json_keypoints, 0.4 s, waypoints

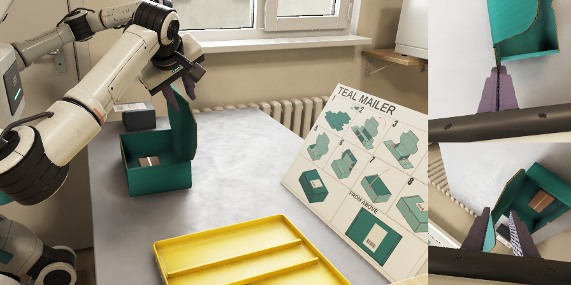R 516 -193 255, 31 63 -71, -87 -11 -48, 35. L 547 116 192, -1 -31 -95, -100 2 1, 2. Base. Camera 317 -999 500, 30 87 -39, 95 -32 0
{"right": {"points": [478.1, -268.6, 340.1, 539.6, -190.1, 267.9, 491.5, -196.1, 241.5]}, "left": {"points": [548.2, 152.9, 306.2, 535.7, 115.8, 192.2, 557.5, 115.4, 192.1]}, "base": [0.0, 0.0, 0.000]}

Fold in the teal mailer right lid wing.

{"right": {"points": [525.0, -235.8, 358.0, 560.5, -199.4, 245.8, 505.0, -200.1, 241.8]}, "left": {"points": [548.3, 152.8, 306.2, 536.5, 115.8, 192.2, 556.4, 115.4, 192.0]}, "base": [0.0, -0.1, 0.000]}
